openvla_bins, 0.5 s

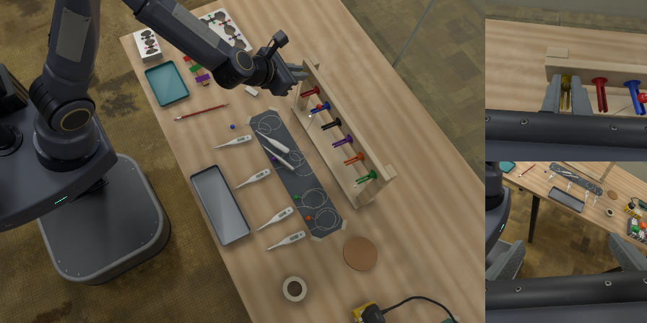R -501 204 580, 69 -20 70, 70 42 -58, 110. L 142 -219 942, 73 -12 68, 45 83 -34, 12. Camera 1025, 0 -38 -93

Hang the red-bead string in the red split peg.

128 128 128 128 128 128 255 128 128 128 128 128 128 66
